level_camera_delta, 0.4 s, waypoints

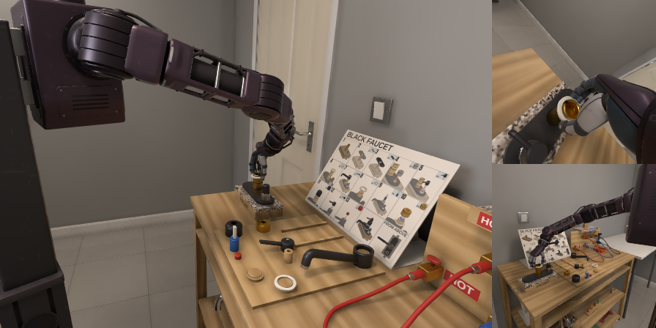R 53 358 973, -2 100 -1, -51 -1 86, 42, tips 13 13 104, 18 68 105, 4 67 105, -10 61 102, -23 62 91. Base. Camera 474, 1 31 95, 100 -3 0

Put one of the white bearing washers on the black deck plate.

R500538499500500500485t501521495i500486498m500491498r500500500l500500500 B500500500
